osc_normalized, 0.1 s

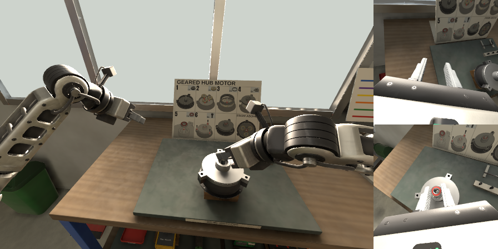R 453 -68 164, 57 46 -68, 62 -78 0, 27. L 536 218 215, 65 -28 -71, -39 -92 0, 44. Base. Camera 130 9 442, 86 8 -51, 10 -100 0

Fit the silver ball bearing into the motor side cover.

[0.000, -0.003, -0.012, 0.000, 0.000, 0.000, 0.70, 0.000, 0.000, 0.000, 0.000, 0.000, 0.000, 0.20, 0.000, 0.000, 0.000]
